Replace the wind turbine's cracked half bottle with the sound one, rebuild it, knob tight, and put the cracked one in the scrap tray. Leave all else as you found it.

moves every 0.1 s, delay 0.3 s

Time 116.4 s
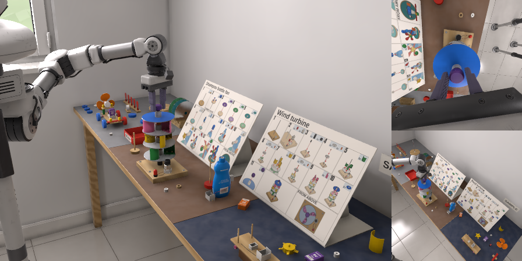C521 R463617605499600500433499425036e375579618

R500500500500564500500e500498499
R500500500500562499488
R500500499500543500500
R500500500500520500500
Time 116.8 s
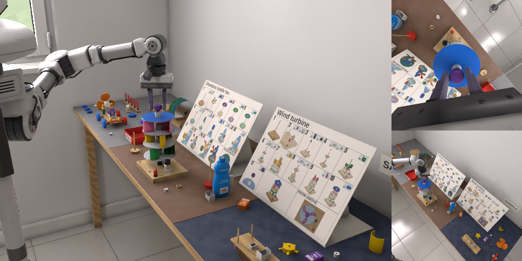C521 R463617605499600500401499517036e375580618

hold
hold
hold
R500500500500498500500
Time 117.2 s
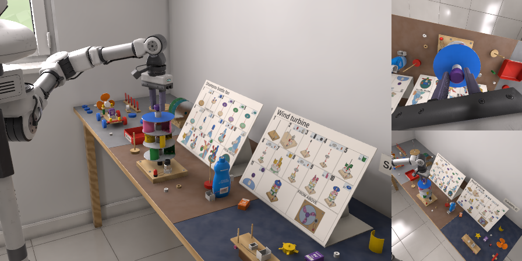C521 R463617605499600500422500562029e376581618

R500500500500479500494
R500500500500456500500
R500500500500441500500
R500500500500437501500
R500500500500436501500
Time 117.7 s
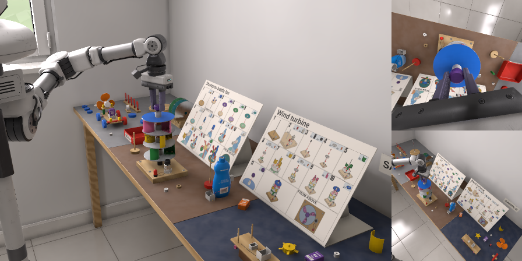C521 R463617605499600500416500554029e375580618

R500500501500437500500
R499500501500437501500e497486495
R499500501500436501500e499492497
R499500500500436501500e499495498
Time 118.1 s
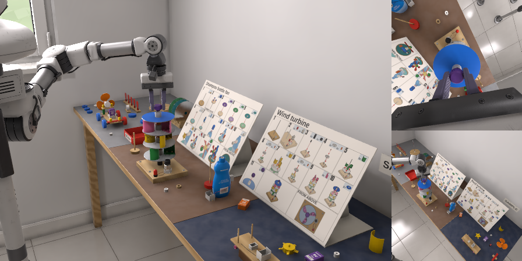C521 R463617605499600500404499471029e374574616

R500500500500436501500e500500500
R500500500499437501500e500499500
R500500500499437500500e500502501
R499500500500436500500e499502501
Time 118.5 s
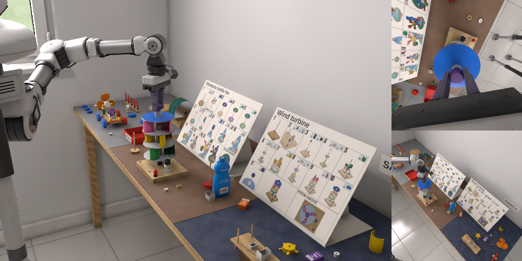C521 R463617605500600500462500407029e373570615

R499500500500436500500e500505502
R499500500500437500500
R500500500499437500500e500500500
R500500500500436500500e499498499
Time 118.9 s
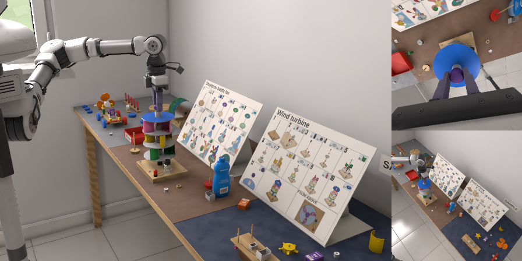C521 R463617605499600500549501413029e373570615

R500500500500436500500e500505502
R499500500500436500500
R500500500500437500500e500503501
R500500500500437501500e500500500
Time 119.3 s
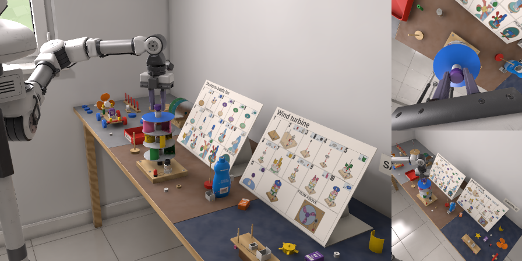C521 R463617605499600500596501473029e373570615

R500500500499438500500
R499500500500456500500
R499500501500480501500
hold
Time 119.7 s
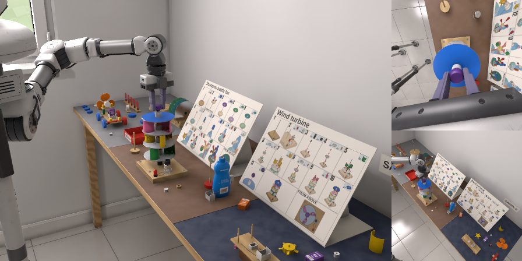C521 R463617605499600500574501567029e373570615

hold
R500500500500500500510
R500500500500500500507
hold
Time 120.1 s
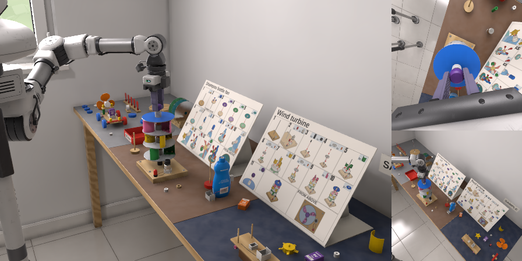C521 R463617605499600500543500590029e373567614

hold
R500500500500502500500
R500500500500521500500
R500500500500545500500
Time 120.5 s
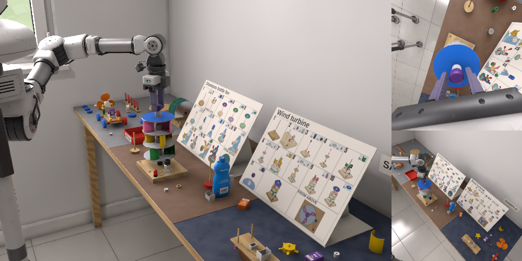C521 R463617605500600500543500590039e372567614

R500500500500559500500
R500500500500563500500e504522508
R500500500500563500500
R501500500500563500500
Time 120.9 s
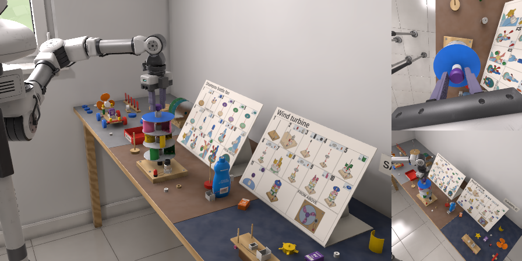C521 R463617605499600500575501566036e373569615

R501500500500563499500
R500500499500564499500e500504501
R499500500500564500500
R499500500500564500500e500500500
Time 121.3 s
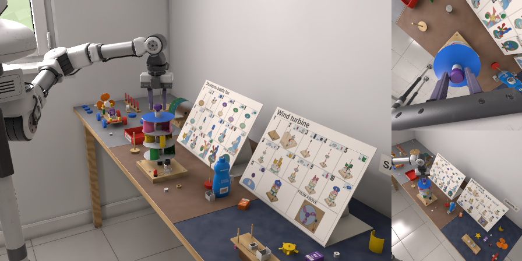C521 R463617605499600500599501484036e375577617

R500500500500563500500e499498500
R500500500500563499500
R500500500500563499500e500497499
R500501500500564500500
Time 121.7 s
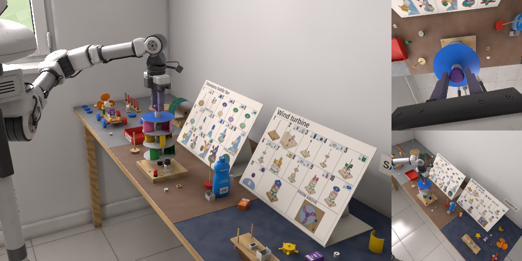C521 R463617605499600500548500412036e375579618

R500500500500564500500e501501500
R500500500500564500500e499499500
R500500500500563499500
R500500500500563500500e500497499
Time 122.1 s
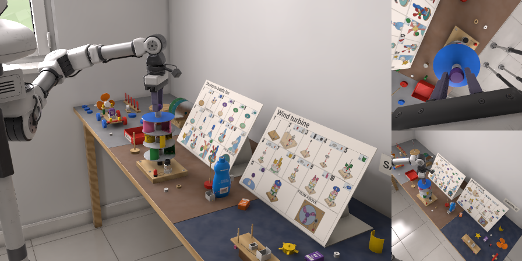C521 R462617605499600500462500408036e375579618

R500500500500563500500e500498499
R500499500500564500500
R500500500500564500500e500499500
R501500500500562500489
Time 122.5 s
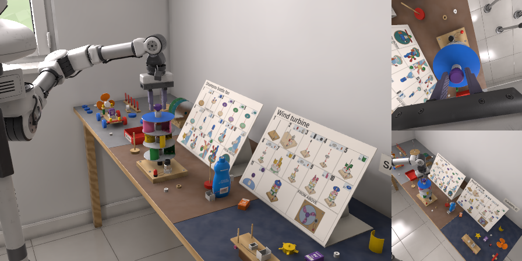C521 R463617605499600500404499472036e375579618

R500500500500543500500
R500500500500519500500
R500500500500504500500
hold
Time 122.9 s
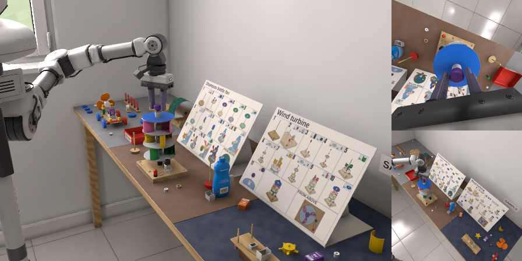C521 R463617605499600500412499548036e375579618

R500500500
R500500500500498500500
R500500500500480500494
R500500500500456500500
R500500500500441500500e494482495
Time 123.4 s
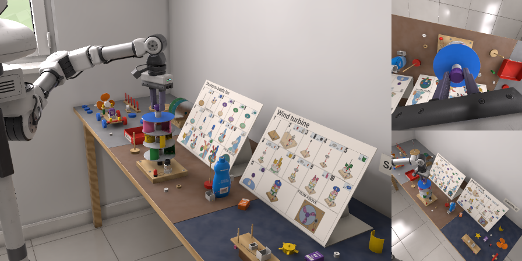C521 R463617605499600500422499562029e376580618

R500500500500437500500
R500500500500437500500
R500500500500437500500
R500500500500436500500e498495498
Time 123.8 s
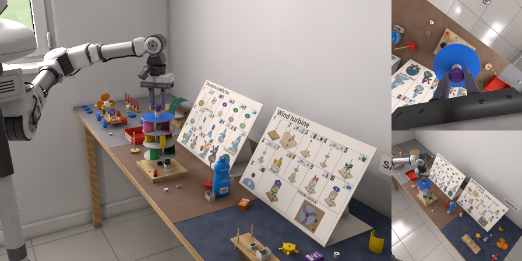C521 R463617605499600500401499516029e375576617

R500500500500436500500
R500500500500436500500e500500500
R500500500500437501500e500497499
R500500500500437501500e501503501
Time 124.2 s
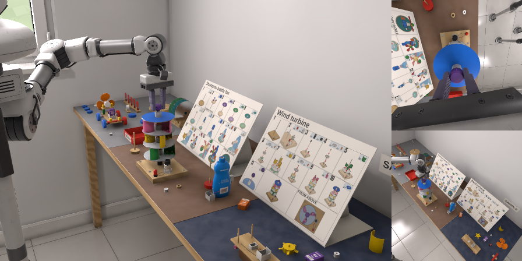C521 R463617605499600500426500433029e373570615

R500500500500436500500e500500500
R500500500500436500500e500505502
R500500500500436500500
R500500500500437500500e500502501
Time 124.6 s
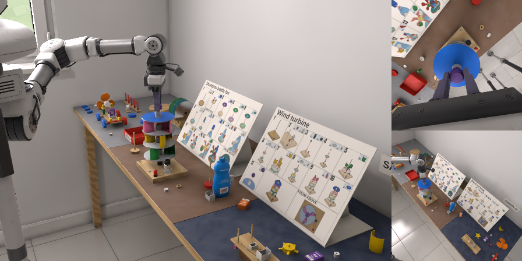C521 R463617605499600500506500400029e373570615

R500500501500437500500e500500500
R500500501499437500500e500501500
R500500501500436500500e500498499
R500500501500436501500e501500500
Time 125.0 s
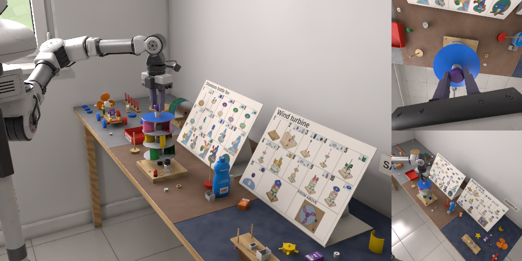C521 R463617605499600500582501443029e373570615

R500500501500436501500e500502501
R499500501500436501500
R499500501500438501500
R499500501500457501500
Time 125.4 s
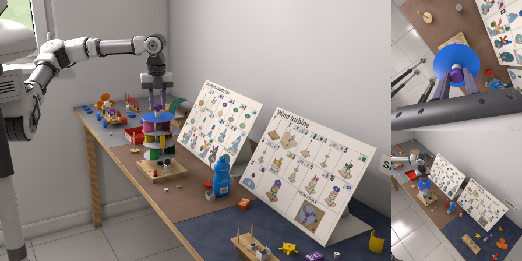C521 R463617605499600500596501528029e373570615

R499500501500480501500
hold
hold
R499500501500501500510
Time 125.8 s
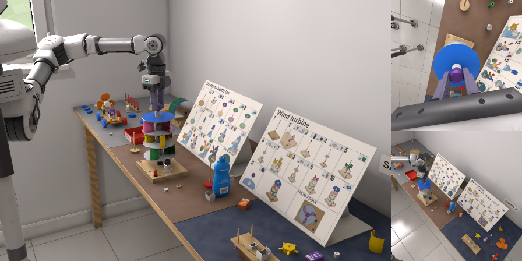C521 R463617605500600500551500586029e372566613

R499500501500501500507
hold
hold
R500500499500502501500
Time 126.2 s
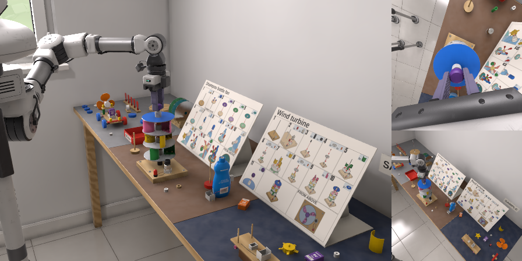C521 R463617605500600500543500590029e372565613

R500500499500520500500
R501500499500544500500
R500500500500559500500e503522509
R501500500500563500500
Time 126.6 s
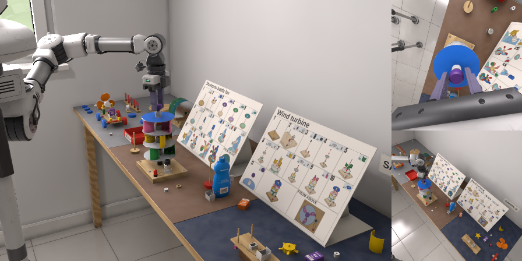C521 R462617605499600500544500590036e372565613

R500500500500564500500
R500500500500564499500
R500500500500563499500
R500501500500563500500
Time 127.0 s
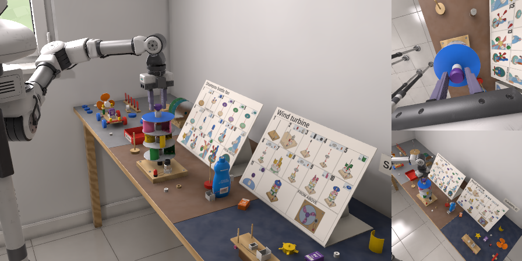C521 R463617605499600500587501549036e374573616

R501500499500564500500e502504501
R500500500500564500500
R500499501500563500500e499499500
R500500500500563500500e498499500
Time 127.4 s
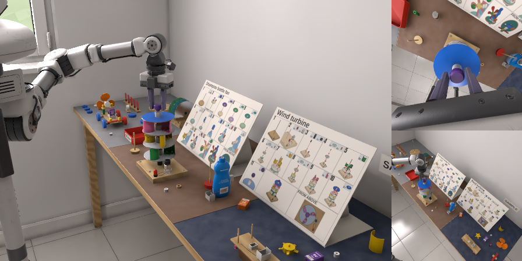C521 R463617605499600500588500452036e375579618

R500500500500563499500
R500500500500564499500e499497499
R500500500500564500500
R500500500500563500500e500500500
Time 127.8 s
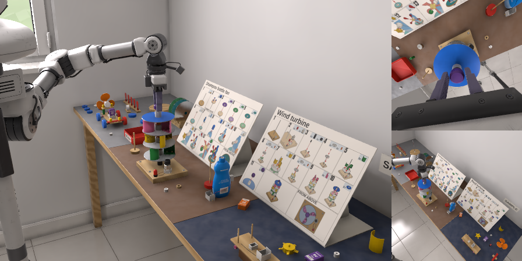C521 R463617605499600500517500401036e375579618

R500501500500563500500e500499500
R500500500500563500500
R500500500500564500500e500497499
R500500500500564500500
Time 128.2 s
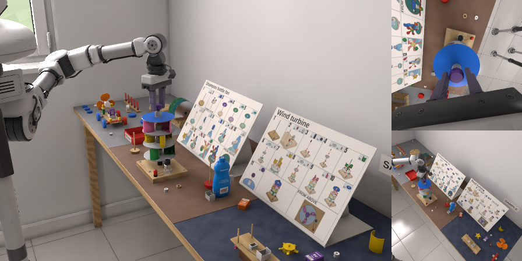C521 R462617605499600500442499419036e375580618

R500500500500563499500e499500500
R500500500500562500488e499497499
R500500500500543500500
R500500500500520500500
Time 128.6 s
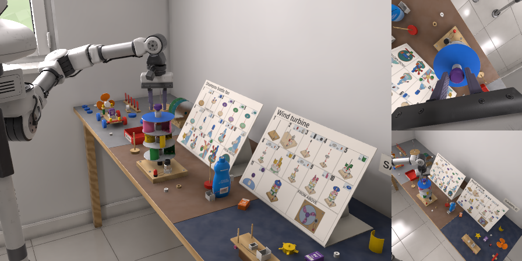C521 R463617605499600500400499506036e375579618

R500500500
hold
hold
R500500500500498500494
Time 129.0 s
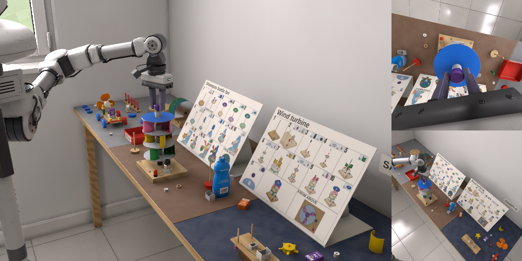C521 R463617605499600500421500561032e375579618

R500500500500479500500
R500500500500456500500
R500500500500441500500e496480494
R500500500500437501500
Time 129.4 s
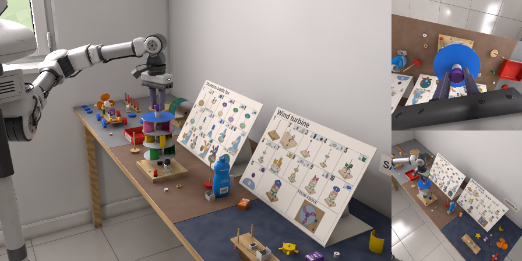C521 R463617605499600500420500560029e375579618

R500500501500436501500
R500500501500437500500e498491497
R499499501500437501500e499495498
R500499500500436501500e501503501
